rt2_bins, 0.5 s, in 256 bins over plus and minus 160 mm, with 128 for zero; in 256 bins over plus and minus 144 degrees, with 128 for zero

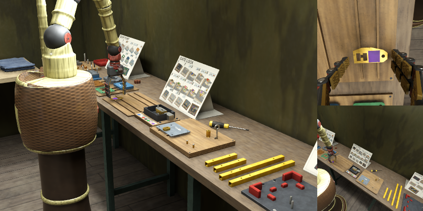R 368 408 42, 0 0 -100, -97 -25 0, 93. Base. Camera -19 -1983 801, 25 91 -33, 96 -27 -1

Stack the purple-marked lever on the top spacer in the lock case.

0 128 128 115 128 128 128 76 128 128 128
